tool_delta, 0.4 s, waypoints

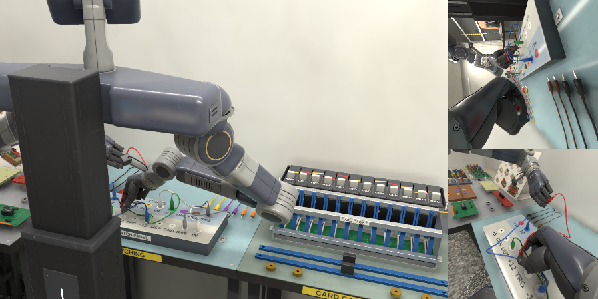R -283 713 1244, -45 88 -14, -32 -2 95, 0, tips 15 38 124, 16 58 125, 7 45 63, -10 42 56, -22 42 51. L -323 688 1476, 74 62 27, -34 0 94, 0, tips 17 -38 106, 19 -51 108, 6 -45 62, -10 -43 56, -22 -42 51. Base. Camera 787, 0 39 92, 100 -1 0

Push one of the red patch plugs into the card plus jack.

R498500505500500499501t504528486i505473487m500500500r500500500l501499501 L500500500t501496499i500504498m500500500r500500500l501501500 B500500500
